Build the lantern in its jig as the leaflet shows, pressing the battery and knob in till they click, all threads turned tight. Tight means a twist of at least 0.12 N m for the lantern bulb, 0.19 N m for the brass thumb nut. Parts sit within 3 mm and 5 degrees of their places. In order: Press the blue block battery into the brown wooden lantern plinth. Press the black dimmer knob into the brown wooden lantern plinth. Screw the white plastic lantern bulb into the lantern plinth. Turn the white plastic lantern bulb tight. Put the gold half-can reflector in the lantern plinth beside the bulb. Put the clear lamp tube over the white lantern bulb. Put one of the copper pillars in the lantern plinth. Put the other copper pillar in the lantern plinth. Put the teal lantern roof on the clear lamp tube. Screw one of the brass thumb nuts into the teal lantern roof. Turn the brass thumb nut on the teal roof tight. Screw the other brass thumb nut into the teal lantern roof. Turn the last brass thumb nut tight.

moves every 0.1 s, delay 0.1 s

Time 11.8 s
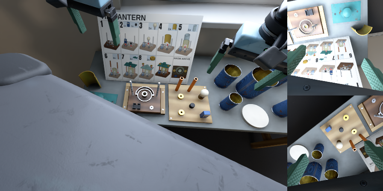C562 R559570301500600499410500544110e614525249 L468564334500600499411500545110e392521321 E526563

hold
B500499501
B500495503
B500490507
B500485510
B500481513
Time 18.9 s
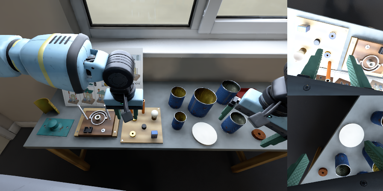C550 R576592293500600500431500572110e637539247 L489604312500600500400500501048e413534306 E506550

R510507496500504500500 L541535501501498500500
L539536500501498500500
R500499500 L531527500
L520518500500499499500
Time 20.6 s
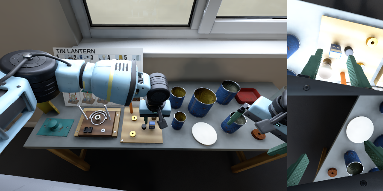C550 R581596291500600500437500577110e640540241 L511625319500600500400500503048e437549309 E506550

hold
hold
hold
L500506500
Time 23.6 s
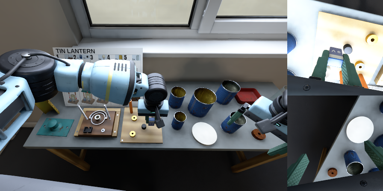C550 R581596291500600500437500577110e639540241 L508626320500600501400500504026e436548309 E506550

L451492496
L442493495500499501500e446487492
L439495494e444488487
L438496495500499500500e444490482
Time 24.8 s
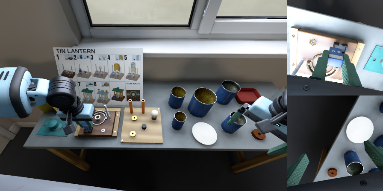C550 R581596291500600500437500577110e640540241 L440624315500600502400500502026e376541283 E506550

L496500500
hold
hold
L501504501
L501508502499500499500
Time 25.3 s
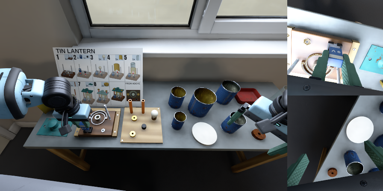C550 R581596291500600500437500577110e640540241 L438624315500600502400500502026e374541282 E506550

L501510502
L500508501
L500507500
L500506500
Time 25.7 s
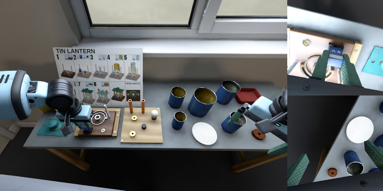C550 R581596291500600500437500577110e640540241 L438628315501600501400501502026e374542282 E506550

L500505500
hold
hold
L500505499
L500507500
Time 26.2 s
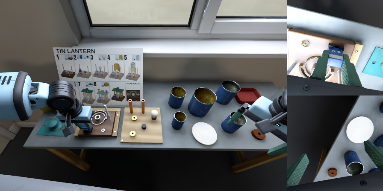C550 R581596291500600500437500577110e639540241 L438629316501600501400501502026e374543282 E506550

L500508500
L500510499
L500511499
L500510499
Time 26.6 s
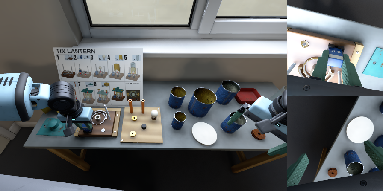C549 R581596291500600500437500577110e639540241 L438630316501600501400501502026e375544283 E506550

hold
hold
L500507499
L500504499
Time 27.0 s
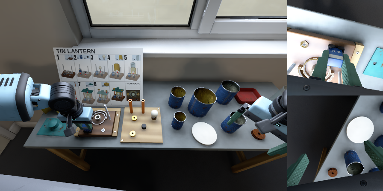C549 R581596291500600500437500577110e639540242 L438630316500600501400500502025e375544283 E506550

L500502499
L500500499
hold
hold
L500500499500500500515
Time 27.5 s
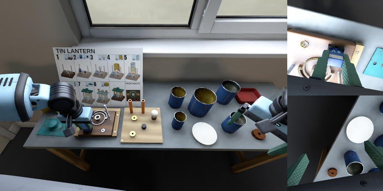C550 R581596291500600500437500577110e639540241 L438630315501600501400501502025e375544282 E506550

hold
hold
hold
L500496501
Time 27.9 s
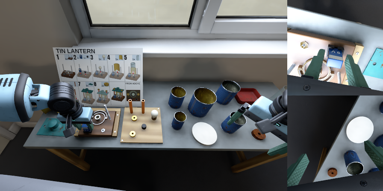C550 R581596291500600500437500577110e640540241 L438630315501600501400501502040e374544282 E506550

L500489500
L502482500
L507479501e501488502
L515482502
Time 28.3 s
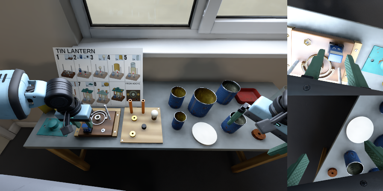C550 R581596291500600500437500577110e640540241 L439623315501600501400501502040e374541282 E506550

L525489503
L531495504500501501500
L531498503
L533501503
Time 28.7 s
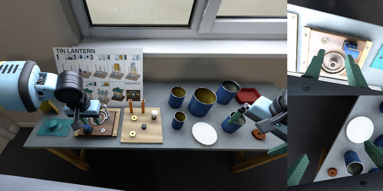C550 R581596291500600500437500577110e640540241 L449620316500600501400500503040e380540288 E506550

L537504504499501500500
L544507505e538503525
L552508506500501499500e547505526
L557510506e551508524
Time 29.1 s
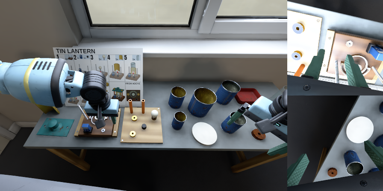C550 R581596291500600500437500577110e640540241 L470623319500600500400500504040e399542301 E506550

L558511505500501500500e552511520
L555512506500502500500e553512516
L551515505e550514511
L541514504e540513506
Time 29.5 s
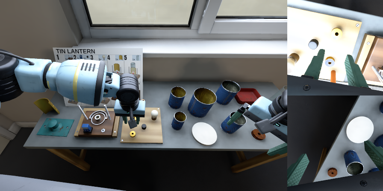C550 R581596291500600500437500577110e639540241 L491627321499600500400500506040e416546307 E506550

L528510503e526510502
L515505502e515505501
L506502501
hold
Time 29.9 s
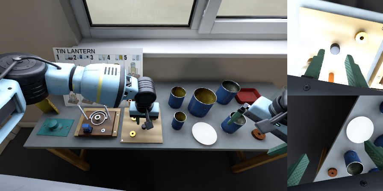C550 R581596291500600500437500577110e639540241 L501631321500600500400500506040e429550308 E506550

L499500500
hold
L499503499500501500500
L499509499
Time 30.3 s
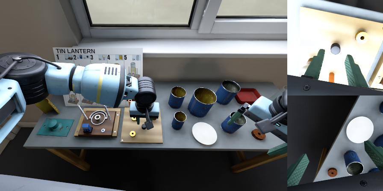C550 R581596291500600500437500577110e640540241 L501631321500600500400500506040e430550308 E506550

L499514499
L500518499
L500518500
L500515500
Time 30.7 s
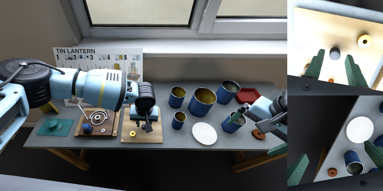C550 R581596291500600500437500577110e640540241 L501638321500600500400500507040e430553308 E506550

L500510500
L500505500
hold
hold
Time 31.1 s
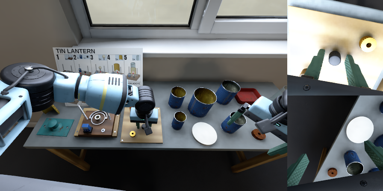C550 R581596291500600500437500577110e640540241 L501641321500600500400500507040e431556308 E506550

L500500500500500500460
hold
hold
hold
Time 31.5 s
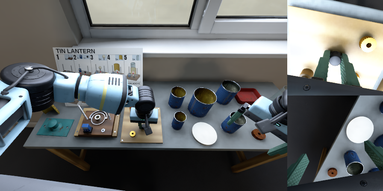C550 R581596291500600500437500577110e640540241 L501641321500600500400500507021e431556308 E506550

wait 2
L500495500
L500487500
L501481500e498486502
L500479500
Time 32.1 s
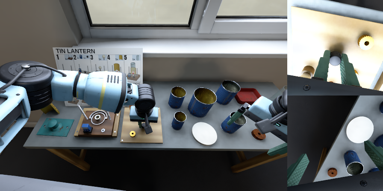C550 R581596291500600500437500577110e640540241 L501638321500600500400500507021e430555308 E506550

L500484500
hold
L500499500
hold
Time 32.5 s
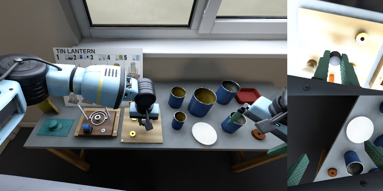C550 R581596291500600500437500577110e640540241 L501633321500600500400500507021e429551308 E506550

hold
L492497499
L483493498
L468487496
L455483494e455484493
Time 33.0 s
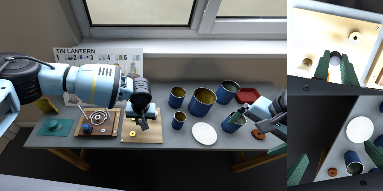C550 R581596291500600500437500577110e639540241 L496630320500600500400500507021e426550308 E506550

L445485493e447483488
L441490492500500500500e444487482
L440494492e445491477
L443498492e449495474
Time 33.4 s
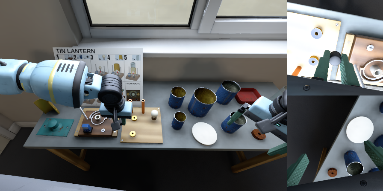C550 R581596291500600500437500577110e640540241 L473625318501600501400501507021e404543303 E506550

L455503494e462497478
L468509495
L484513498500500501500
L494516499
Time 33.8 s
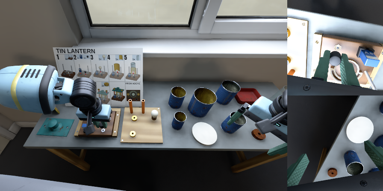C550 R581596291500600500437500577110e640540241 L455627315500600501400500507021e387542294 E506550

L499511500
hold
hold
hold
L501504500
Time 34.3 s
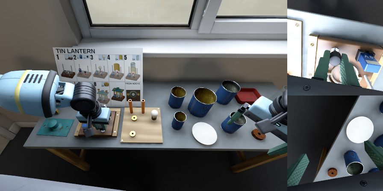C550 R581596291500600500437500577110e640540241 L455630315500600501400500507021e387544293 E506550

L501508501501500499500
L500509501
L499507500
L500507500
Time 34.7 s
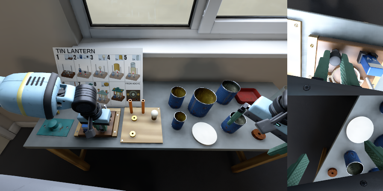C550 R581596291500600500437500577110e640540241 L455633315501600502400501507021e387546293 E506550

L500506500
L500504500
hold
hold
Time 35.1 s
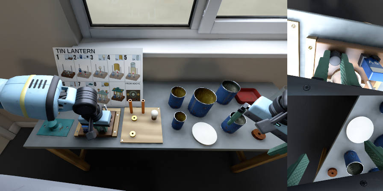C550 R581596291500600500437500577110e640540241 L455635315501600502400501507021e387547293 E506550

L500503500
L500506501
L500508500
L500511500
L500511500
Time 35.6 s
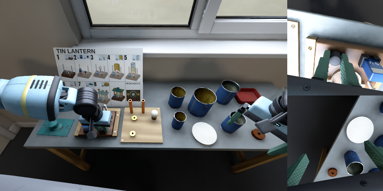C549 R581596291500600500437500577110e639540242 L455636316501600502400501507021e388548294 E506550

hold
L500507500
L500504500
L500501500
L500498500
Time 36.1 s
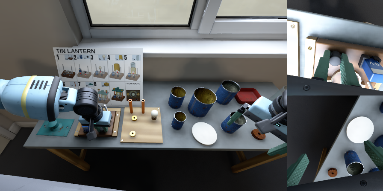C549 R581596291500600500437500577110e640540241 L455636315501600502400501506021e387548294 E506550

hold
hold
L501498501
hold
hold
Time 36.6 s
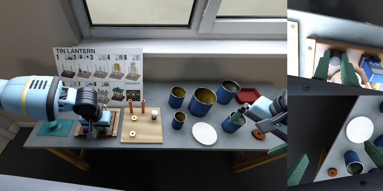C550 R581595291500600500437500577110e640540241 L455636315501600502400501506021e387548293 E506550

L500500500
L500501500500500500515
hold
hold
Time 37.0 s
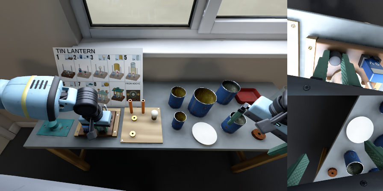C550 R581596291500600500437500577110e640540241 L455636315501600502400501506031e388548294 E506550

hold
L500499499
L500492499
L501483500500500500520e499489500
L506478503e503486503
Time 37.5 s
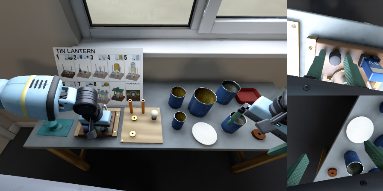C550 R581596291500600500437500577110e640540241 L455634315501600501400501506036e387547293 E506550

L513477505
L522483507
L531490510
L544494514
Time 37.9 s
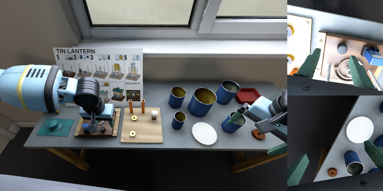C550 R581596291500600500437500577110e640540241 L460626317501600501400501506056e391543296 E506550

L555495518e553500525
L560495520
L560494520500500500500
L553495517
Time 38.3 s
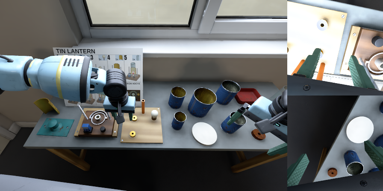C550 R581596291500600500437500577110e639540241 L482623324500600501400500506056e411543305 E506550

L546497514500500500500e546503507
L543500514500500500500e545503504
L542501514e545505502
L533502511
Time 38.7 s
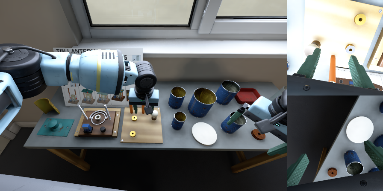C550 R581596291500600500437500577110e640540241 L503622331500600500400500506056e432545309 E506550

L523501507
L511501504500500500500
hold
hold
